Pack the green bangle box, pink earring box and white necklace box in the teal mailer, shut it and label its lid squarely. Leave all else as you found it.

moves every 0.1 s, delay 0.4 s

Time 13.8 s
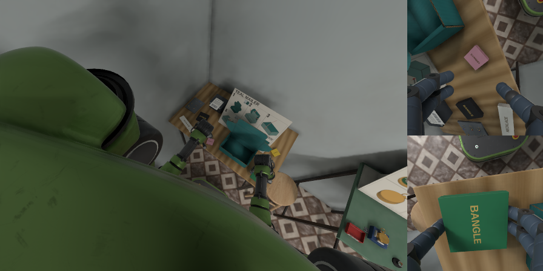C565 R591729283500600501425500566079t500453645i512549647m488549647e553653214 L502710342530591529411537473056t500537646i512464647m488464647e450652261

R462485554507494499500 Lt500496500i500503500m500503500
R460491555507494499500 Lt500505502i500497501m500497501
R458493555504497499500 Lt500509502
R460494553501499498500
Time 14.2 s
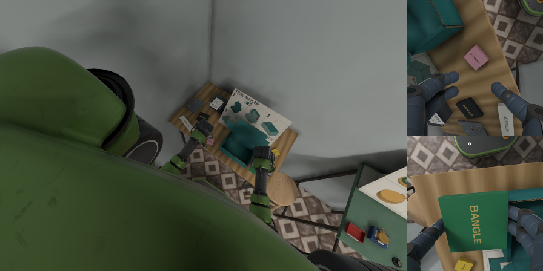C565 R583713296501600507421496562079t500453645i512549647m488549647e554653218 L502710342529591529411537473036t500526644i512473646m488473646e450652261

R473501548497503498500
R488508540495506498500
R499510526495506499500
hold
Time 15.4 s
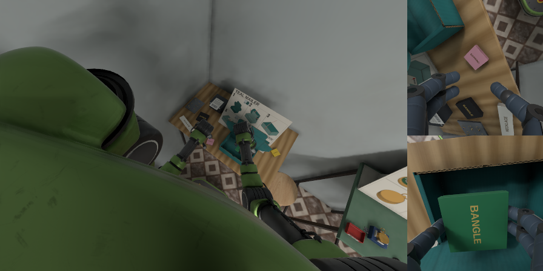C565 R567713325505600506422500563079t500453645i512549647m488549647e553648247 L502710342530591529411537473043t500531645i512470647m488470647e450652261

hold
R500500499
hold
hold
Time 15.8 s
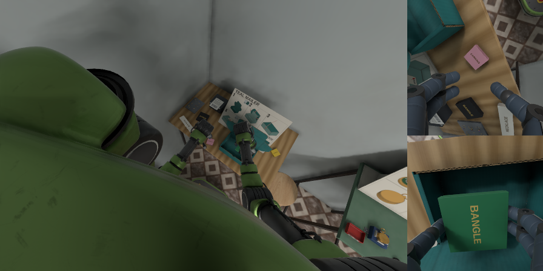C565 R567714325505600506422500563079t500453645i512549647m488549647e553648247 L502710342530591529411537473043t500531645i512470647m488470647e450652261

hold
R502514501497500502500
R504529502494500504500
R504542502494500504500
R503545501496500503500
R501540500
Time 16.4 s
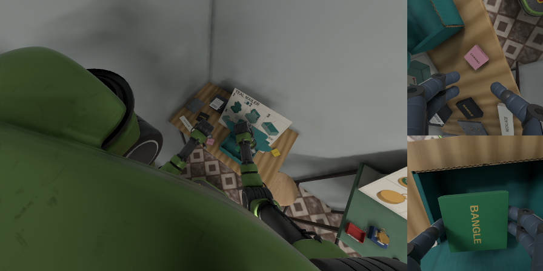C565 R567714325505600506422500563079t500453645i512549647m488549647e553648247 L502710342530591529411537473043t500531645i512470647m488470647e450652261

R500533499
R500525499
R500519498
R500511499
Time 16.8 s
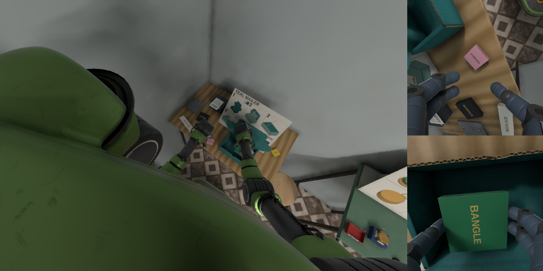C565 R568729326501600500422501563079t500453645i512549647m488549647e554644256 L502710342529591529411537473043t500531645i512470647m488470647e450652261

R500505499
hold
hold
hold
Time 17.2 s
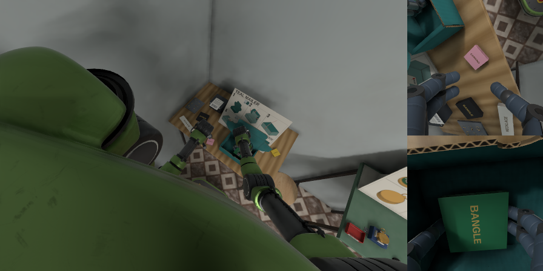C565 R569737326501600500422501563079t500453645i512549647m488549647e554642260 L502710342530591529411537473043t500531645i512470647m488470647e450652261

hold
hold
R500499498
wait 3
Rt500510500i500490500m500491500 L502501501501512501500t500504500i500496500m500496500
Rt500503500i500497500m500497500 L505503502502524503500t500513500i500487500m500487500
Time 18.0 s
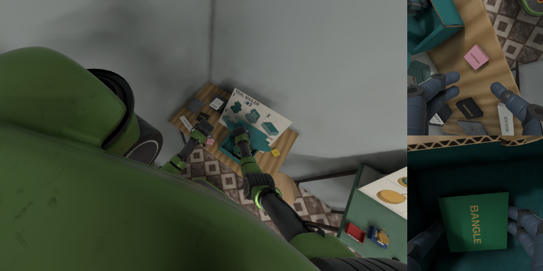C565 R568737326501600500422500563079t500453645i512549647m488549647e554642260 L502710342530591529411537473043t500531645i512470647m488470647e450652261

Rt500499500i500501500m500501500 L506504504503534504500t500514500i500486500m500486500
R499497499t500498500i500502500m500502500 L507505503503537505500t500510500
R499485499t500497500i500503500m500503500 L506505504503538506500
R499470498t500496500i500504500m500504500 L507504504504539507500
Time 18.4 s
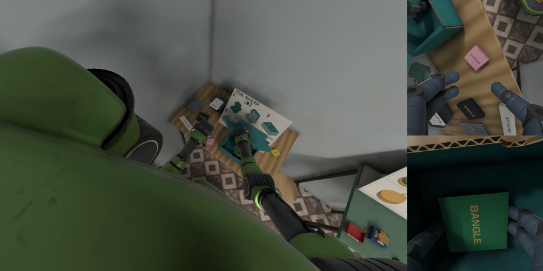C565 R568737326501600500422500563080t500452645i512549647m488549647e554642260 L503710343532591526409537483051t500535645i512466647m488466647e450652261

R499454497501500499500t500492500i500507500m500507500 L507504504504539507500
R500444496504499498500i500504500m500504500 L508504504504539507500
R502442492509496499500t500496500 L507504504504539507500
R508445487514491502500 L508503504504539507500
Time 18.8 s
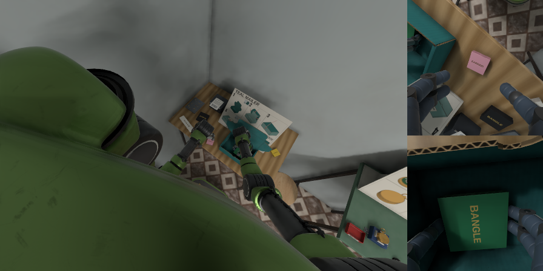C565 R568735326501600500422500563085t500449645i512551647m488551647e554642259 L505712344535592516407532519071t500545645i512456647m488456647e451652261

R524455479517487507500 L508504503504539507500
R540463474518484511500 L508504502504539507500
R551470469518482513500 L508505502505538508500
R554473467518482513500 L509504503506538508500
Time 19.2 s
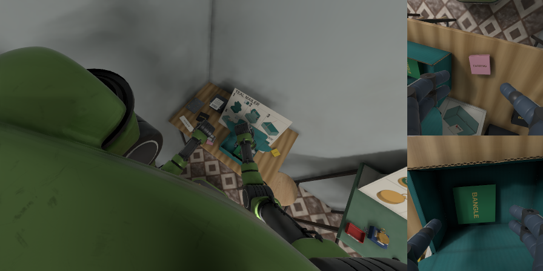C565 R568717325502600506421497561096t500442645i512556647m488556647e553647249 L507714345532595504423523559071t500545645i512456647m488456647e452652263

R554474465519482511500 L509505504506538508500
R552474465519483509500 L508505504506538508500
R546476467518485507500 L507505503506538508500
R539480472515488505500 L506507502507538509500
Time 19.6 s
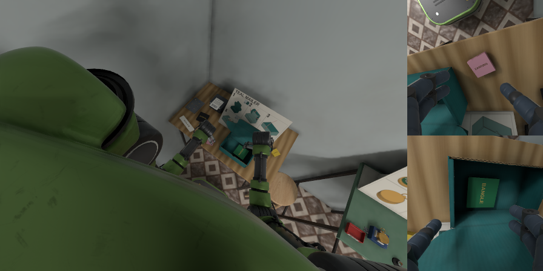C565 R581705318486596525413476543096t500442645i512556647m488556647e556652229 L510715347524597496455514588071t500545645i512456647m488456647e452652264

R525487481510493503500 L505509500507538509500
R513493490 L505512500507536509500
R504497496502499500500 L503522499505527507500
L501531500504516504500
